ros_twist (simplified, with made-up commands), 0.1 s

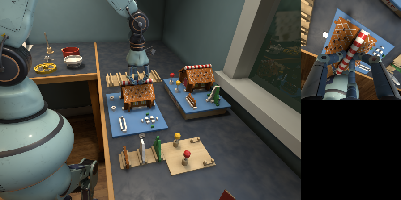R 193 -365 132, 1 -1 -100, -93 -37 0, 15, tips 0 -21 147, 10 9 144, -9 9 145. Base. Camera -493 -479 532, 81 6 -58, 11 -99 5

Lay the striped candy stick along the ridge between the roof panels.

twist: {linear: {x: 0.001, y: -0.002, z: -0.008}, angular: {x: 0.00, y: 0.00, z: 0.00}}
gripper: {position: 0.000}
thumb: {thumb_x: 0.000, thumb_y: 0.000, thumb_z: 0.000}
index: {index_x: 0.000, index_y: 0.000, index_z: 0.000}
middle: {middle_x: 0.000, middle_y: 0.000, middle_z: 0.000}
cmd_vel: {linear: {x: 0.000, y: 0.000}, angular: {z: 0.00}}
